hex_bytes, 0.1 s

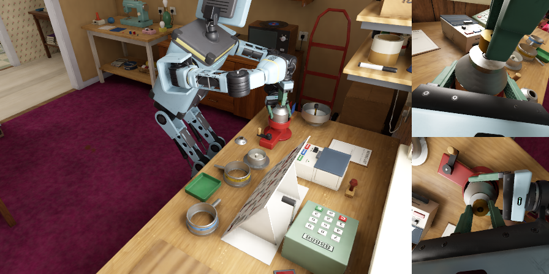R 363 727 1320, 0 100 -1, -19 1 98, 33. L 365 805 1310, 8 33 -94, -100 -1 -9, 85. Base. Camera 1687, -2 58 81, 100 3 0

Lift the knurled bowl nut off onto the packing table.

86E7BE7CB8017FF836D218008008008008008005D1800800800
